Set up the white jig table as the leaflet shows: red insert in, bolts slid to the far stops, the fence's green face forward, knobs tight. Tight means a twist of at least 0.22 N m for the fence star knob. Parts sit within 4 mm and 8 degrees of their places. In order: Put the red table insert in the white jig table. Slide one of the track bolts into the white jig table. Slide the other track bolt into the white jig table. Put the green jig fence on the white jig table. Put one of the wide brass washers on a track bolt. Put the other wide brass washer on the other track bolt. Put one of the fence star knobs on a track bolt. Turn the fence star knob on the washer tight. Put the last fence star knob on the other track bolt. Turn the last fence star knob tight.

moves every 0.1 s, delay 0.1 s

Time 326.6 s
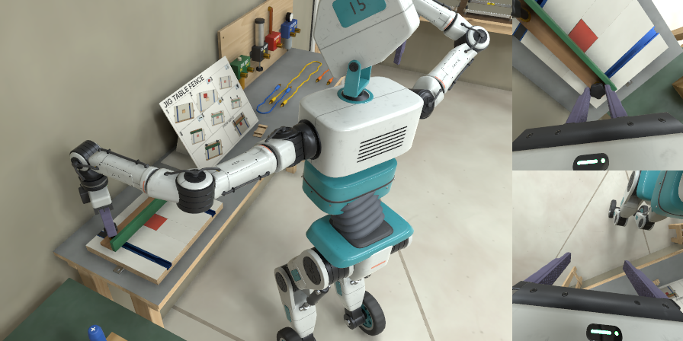C539 R619671608500600500412500452128e682638586 L397724457500600500525500403036e467660428

L501500500499552500500
L500500500499553500500
L500501499499553500500
L500501499499552500500
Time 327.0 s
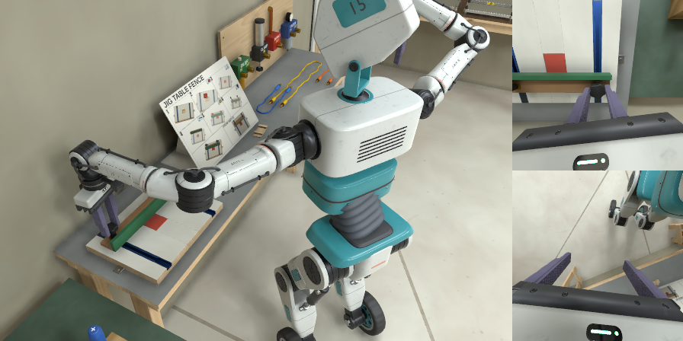C539 R619671608500600500412500452128e682638586 L397724457500600501447501415036e467660429

L500501499499552500500e500503500
L500501499499553501500
L500501499500553501500
L500501499500553501500
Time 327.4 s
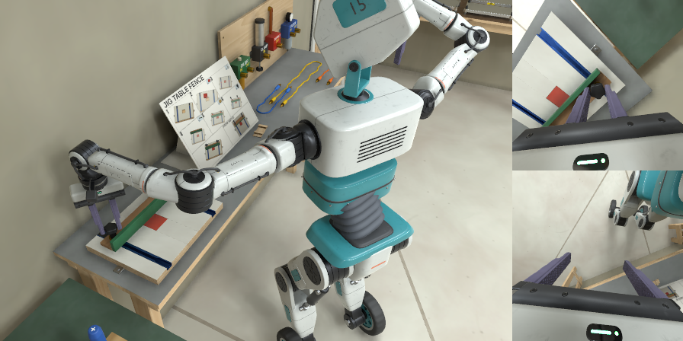C539 R619671608500600500412500452128e682638586 L398724457501600500402501479036e467661429

L499501499500553501500
L499501499500553501500
L499501499500553501500
L499501499500549501500e501505498
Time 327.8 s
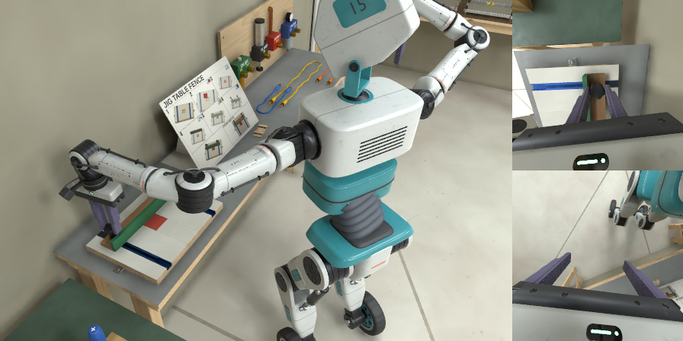C539 R619671608500600500412500452128e682638586 L398724457501600500417501556036e467661429

L499501499500530501500
L499501499500511500500
hold
L499501500
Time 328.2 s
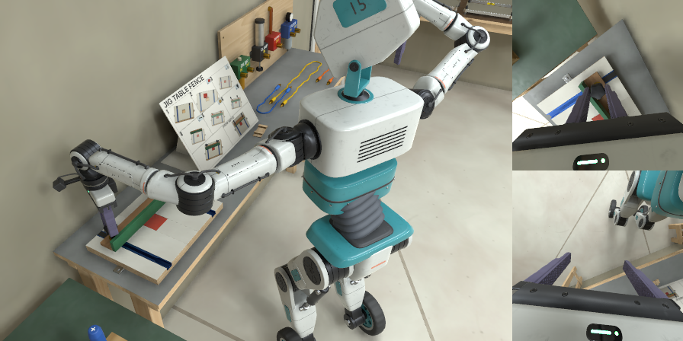C539 R619671608500600500412500452128e682638586 L398724457500600500442500582036e467662428

L499501500500503500500
L499501500500514500500
L499501500500523500500
L500501500500517500500
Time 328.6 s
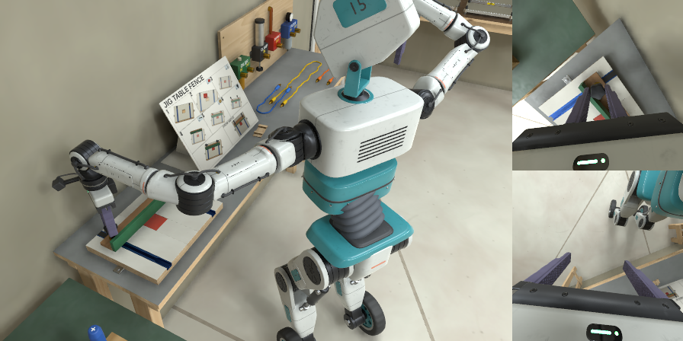C539 R619671608500600500412500452128e682638586 L397724457500600500454500589036e466662429

hold
L500501500500502500504
L500501500500501500500
hold
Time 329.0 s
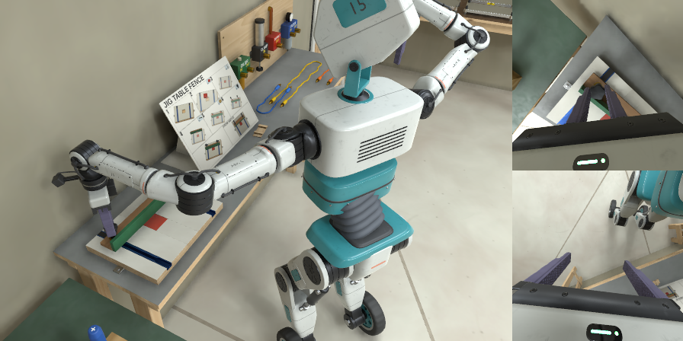C539 R619671608500600500412500452128e682638586 L397724457500600500463500593034e467662428

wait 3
L500501500500513500500
L500501500500524500500
L500501500500518500500
hold
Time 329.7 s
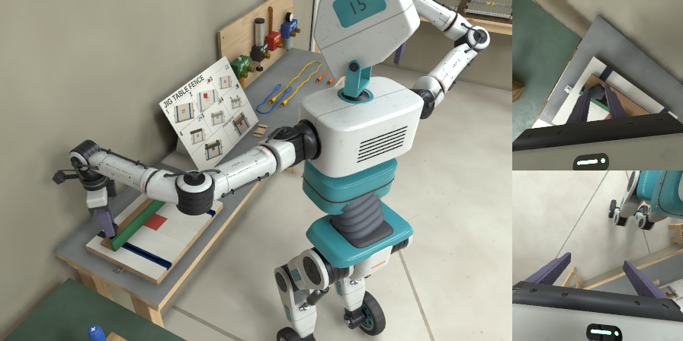C539 R619671608500600500412500452128e682638586 L397724457500600500481500598035e467662428

hold
L501500500500503500512
hold
hold
hold
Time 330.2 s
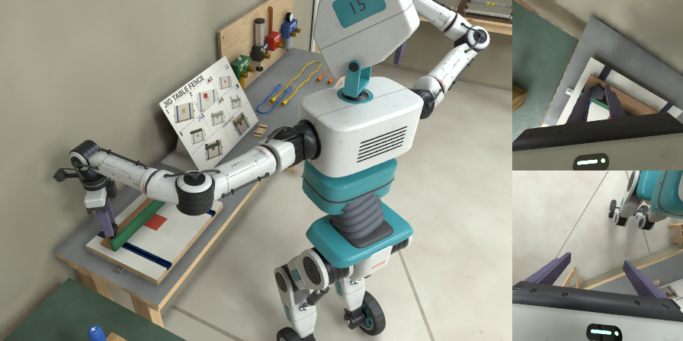C539 R619671608500600500412500452128e682638586 L397724457500600500483500599035e467662428

hold
hold
hold
hold
L500490500
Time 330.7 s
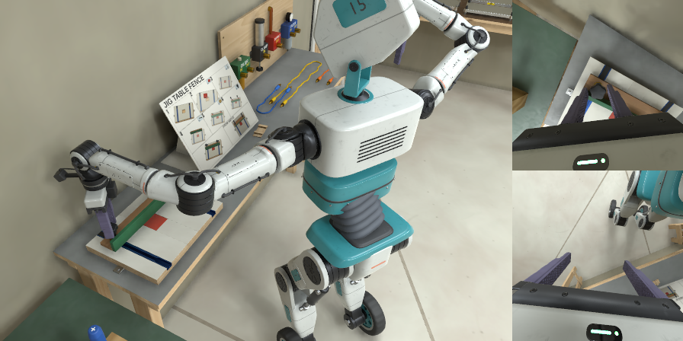C539 R619671608500600500412500452128e682638586 L398724457500600500485500599047e467662428

L500478500500500500540
L504468500500500500540
L510463500500500500540
L522466500500500499529e511489491
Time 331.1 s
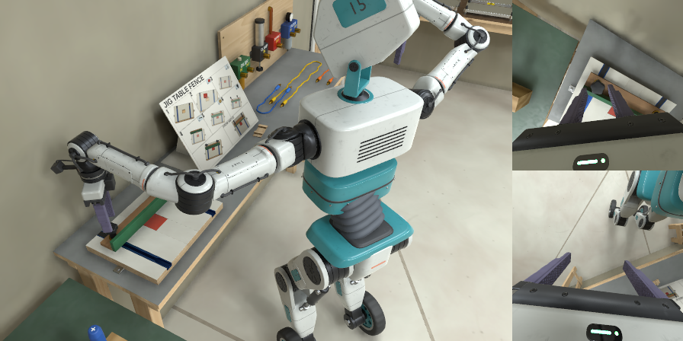C539 R619671608500600500412500452128e682638586 L399713457499600500485500599072e467661428

L533472500e523477483
L538477500e530469481
L537480501e531468484
L530485501e525477489
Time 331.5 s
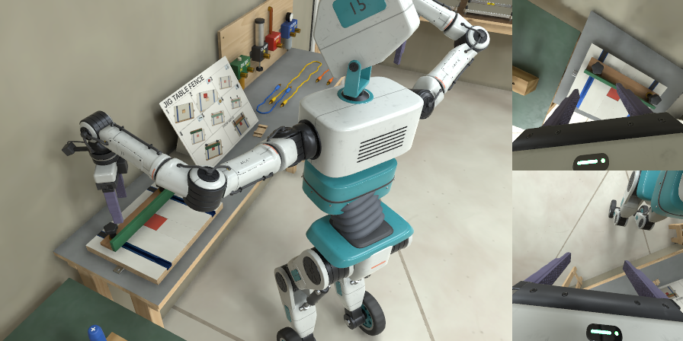C539 R619671608500600500412500452128e682638586 L413701457500600500485500599090e479649421

L521490501e517484494
L511495501
hold
hold
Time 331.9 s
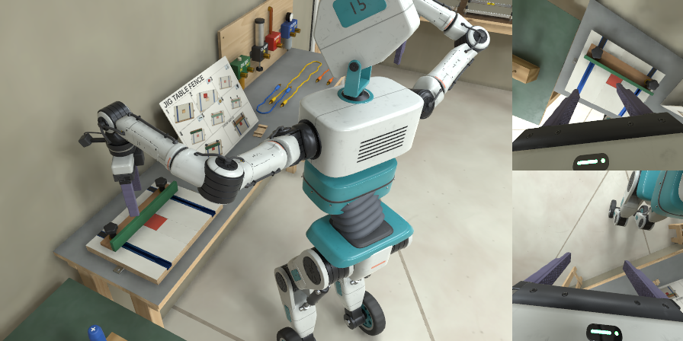C539 R619671608500600500412500452128e682638586 L421697458500600500485500599090e483645419

hold
hold
hold
hold
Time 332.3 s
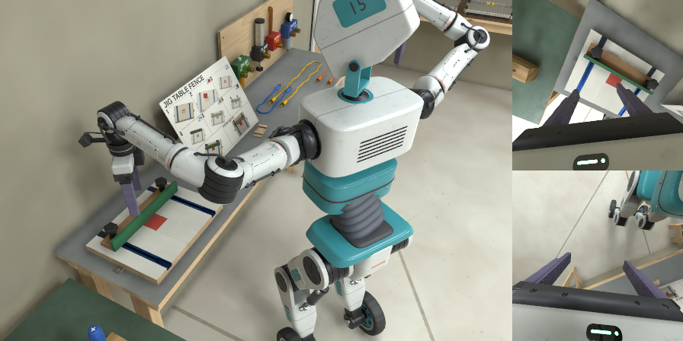C539 R619671608500600500412500452128e682638586 L421697458500600500485500599090e483645419

hold
hold
hold
hold
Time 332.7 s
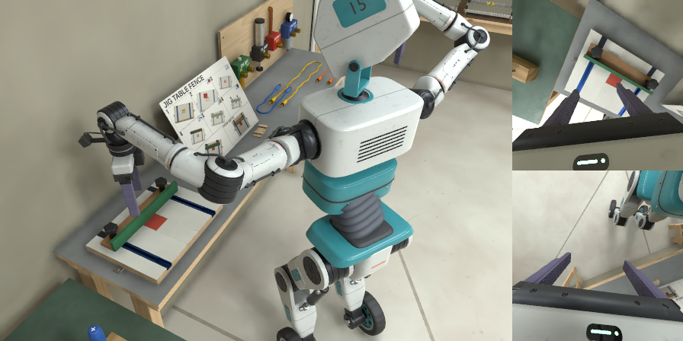C539 R619671608500600500412500452128e682638586 L421697458500600500485500599090e483645419

hold
hold
hold
hold
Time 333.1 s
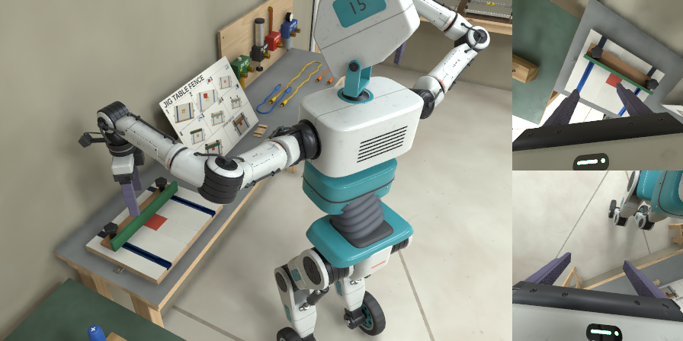C539 R619671608500600500412500452128e682638586 L421697458500600500485500599090e483645419

done
